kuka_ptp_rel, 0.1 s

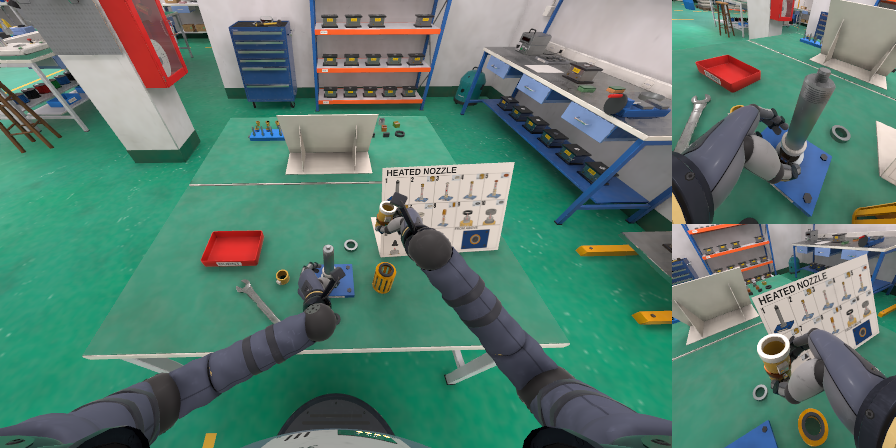R joints 19 26 -32 122 -1 -78 99, 558 -132 211, 48 51 -71, 73 -68 0, 30, tips 15 24 124, 23 70 125, 6 69 125, -10 43 56, -22 41 51. L joints 16 19 -64 106 -31 -81 135, 487 29 59, 56 -43 -71, -61 -79 0, 59, tips 15 -10 125, 24 -84 125, 6 -84 125, -10 -40 66, -21 -39 60. Torso joints 775. Base. Head 0 48. Camera 129 0 685, 67 0 -74, 0 -100 0

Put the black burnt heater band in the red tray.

R: PTP_REL {A1 -0.07, A2 0.03, A3 0.01, A4 0.11, A5 -0.03, A6 -0.03, A7 0.02}
R: GRIP(15.3)
L: PTP_REL {A1 0.16, A2 -0.41, A3 0.03, A4 -0.92, A5 -0.07, A6 0.47, A7 0.18}
L: GRIP(60.2)
